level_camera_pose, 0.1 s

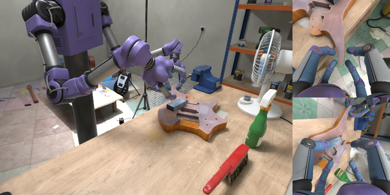R 119 335 790, 58 67 47, 81 -53 -24, 88, tips 0 -54 179, 53 0 179, 0 53 179, -55 0 179. L 173 472 1075, -6 81 -59, -77 -41 -49, 48, tips 0 36 177, 32 -4 176, 2 -31 175, -31 1 175. Camera 504, 1 45 89, 100 -2 0
R530584447558567547581447476088t500500500i500500500m500500500r500500500 L543618519494581441423459451048t500500500i500500500m500500500r500500500

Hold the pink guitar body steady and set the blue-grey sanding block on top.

R524581443557567547581447476089m500501500r499500500 L543615519494581441423459451065t500507501i509503502m498490503r489499503
